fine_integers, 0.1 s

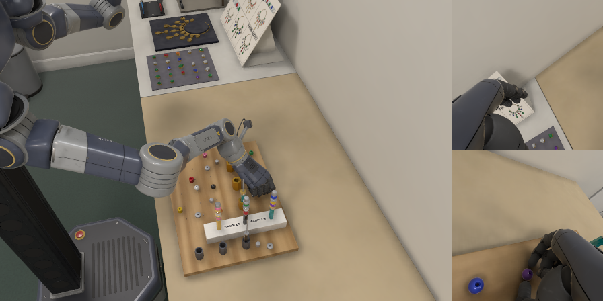R 633 -158 19, 4 0 -100, 67 -74 3, 12, tips 17 28 106, 17 66 108, 7 43 74, -10 41 66, -21 39 60. L 505 339 417, 0 0 -100, -100 0 0, 96, tips 15 12 123, 21 -106 124, 4 -106 125, -13 -107 122, -28 -104 102. Base. Camera 390 -814 974, 15 65 -74, 97 -23 -1
63276,-15771,1878,29115,11287,596,1188,1727,2803,10613,1749,6647,10798,656,4335,7390,-963,4057,6629,-2099,3892,5976,50505,33880,41657,22202,-22198,-20,9600,1505,1199,12309,2110,-10566,12423,400,-10620,12530,-1254,-10689,12155,-2814,-10437,10222,0,0,0

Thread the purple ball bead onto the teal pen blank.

63268,-15774,1507,29115,11276,622,1183,1770,2788,10626,1698,6568,10795,657,4337,7381,-967,4064,6646,-2073,3886,5966,50492,33866,41671,22203,-22201,-28,9600,1505,1199,12309,2110,-10566,12423,400,-10620,12530,-1254,-10689,12154,-2814,-10437,10222,9,12,4
